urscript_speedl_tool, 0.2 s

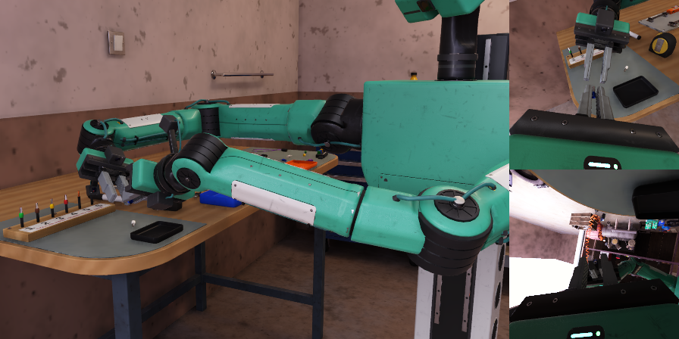R -261 232 908, 45 42 -79, 73 34 59, 22. L -226 221 870, -68 41 60, 73 34 59, 9. Camera 1179, 0 19 98, 100 0 0

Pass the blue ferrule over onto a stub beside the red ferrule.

speedl(in_tool([-0.014, -0.005, 0.041, 0.00, 0.00, 0.00]), a=5) # right
rq_move(203) # right
speedl(in_tool([0.000, 0.000, 0.000, 0.00, 0.00, 0.00]), a=5) # left
rq_move(240) # left
